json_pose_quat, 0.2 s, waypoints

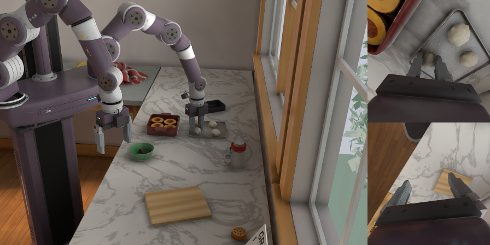R 349 22 220, 0 0 -100, 0 100 0, 94. L 185 575 26, 1 1 -100, 27 96 1, 33. Base. Camera 1317 -605 854, -64 63 -44, 69 72 1
{"right": {"position": [0.349, 0.022, 0.220], "rotation": [0.001, 0.000, -1.000, 0.001], "gripper": 0.094}, "left": {"position": [0.185, 0.575, 0.026], "rotation": [0.002, 0.138, 0.990, 0.004], "gripper": 0.033}, "base": [0.000, 0.000, 0.000]}

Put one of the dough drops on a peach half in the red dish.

{"left": {"position": [0.186, 0.575, 0.025], "gripper": 0.032}}
